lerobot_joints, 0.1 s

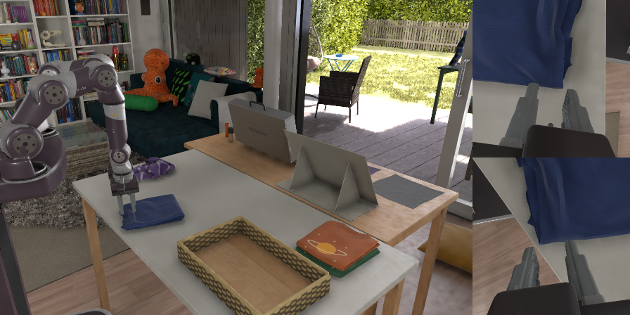R joints -23 40 29 111 35 0 -102, 339 -71 886, 0 0 -100, 100 0 0, 32. L joints -22 40 29 112 24 0 -92, 335 78 885, 0 0 -100, -100 0 0, 29. Torso joints 810. Base. Camera 296 -1383 1602, 31 87 -38, 94 -34 0
{"right_j1.pos": -23.0, "right_j2.pos": 39.8, "right_j3.pos": 29.0, "right_j4.pos": 110.6, "right_j5.pos": 34.5, "right_j6.pos": 0.2, "right_j7.pos": -101.7, "right_grip.pos": 34, "left_j1.pos": -22.3, "left_j2.pos": 39.9, "left_j3.pos": 28.9, "left_j4.pos": 111.6, "left_j5.pos": 23.6, "left_j6.pos": -0.3, "left_j7.pos": -91.5, "left_grip.pos": 31, "t1.pos": 810.2, "forward.pos": 0.0, "left.pos": 0.0, "turn_left.pos": 0.0}

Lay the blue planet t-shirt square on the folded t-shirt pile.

{"right_j1.pos": -23.0, "right_j2.pos": 40.0, "right_j3.pos": 28.8, "right_j4.pos": 110.6, "right_j5.pos": 34.5, "right_j6.pos": 0.1, "right_j7.pos": -101.7, "right_grip.pos": 34, "left_j1.pos": -22.2, "left_j2.pos": 40.1, "left_j3.pos": 28.5, "left_j4.pos": 111.7, "left_j5.pos": 23.5, "left_j6.pos": -0.3, "left_j7.pos": -91.6, "left_grip.pos": 31, "t1.pos": 810.2, "forward.pos": 0.0, "left.pos": 0.0, "turn_left.pos": 0.0}
